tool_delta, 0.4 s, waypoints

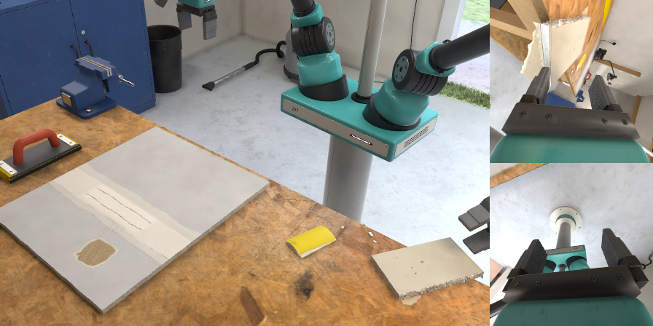R -132 460 1292, 0 100 0, -70 0 72, 94. L 457 681 716, -88 40 -24, -39 -91 -10, 67. Camera 736, 0 58 82, 100 0 0

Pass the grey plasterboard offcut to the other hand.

R500500500 L498431501453506499513
